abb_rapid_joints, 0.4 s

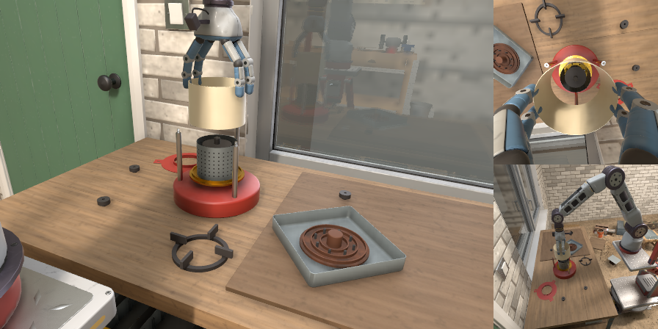R joints 0 29 97 0 53 -82, 785 1 269, 0 0 -100, 14 99 0, 113, tips 19 -64 147, 18 64 147, -18 64 147, -18 -65 147. Torso joints 522. Camera 119 -330 402, 86 33 -39, 38 -93 4
MoveAbsJ [0.0,29.3,97.3,0.3,53.2,-82.2], vmax, fine, tool0;
g_MoveTo 112.6;
Set_thumb [18.6,-64.5,147.4];
Set_index [18.4,64.2,147.4];
Set_middle [-18.4,64.4,147.5];
Set_ring [-18.4,-64.6,147.1];
Set_torso [522.3];

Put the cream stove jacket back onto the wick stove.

MoveAbsJ [-0.1,30.6,98.6,0.2,50.6,-82.7], vmax, fine, tool0;
g_MoveTo 97.8;
Set_thumb [18.3,-51.1,149.4];
Set_index [18.4,41.5,150.3];
Set_middle [-18.4,41.7,150.2];
Set_ring [-18.4,-41.9,150.0];
